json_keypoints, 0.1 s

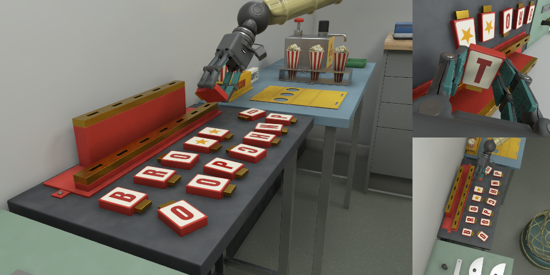R 798 64 108, 2 72 -69, 21 67 71, 49. Camera 254 782 320, 59 -73 -35, -78 -62 -2
{"arm": {"points": [795.8, -22.5, 191.1, 791.2, 41.2, 83.8, 805.6, 87.6, 132.9]}}

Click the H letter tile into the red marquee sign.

{"arm": {"points": [803.1, -25.7, 187.1, 795.6, 54.5, 93.5, 814.5, 87.4, 138.7]}}
